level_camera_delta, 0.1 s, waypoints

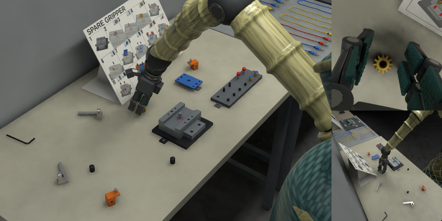R -91 1136 1443, -32 94 12, 35 0 94, 46. Base. Camera 1164, 0 63 78, 100 0 0

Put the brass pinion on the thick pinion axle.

R500500499500500500462
